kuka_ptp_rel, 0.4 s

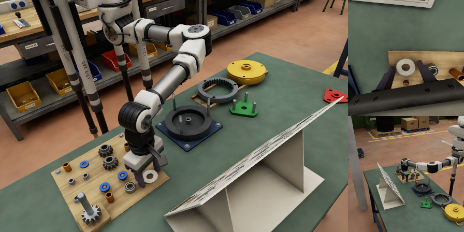R joints -20 92 97 95 89 82 92, 720 -245 13, 1 0 -100, 23 -97 0, 60. Torso joints 650. Base. Camera 1132 -438 591, -62 46 -63, 64 76 -8

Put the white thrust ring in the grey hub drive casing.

GRIP(33.7)
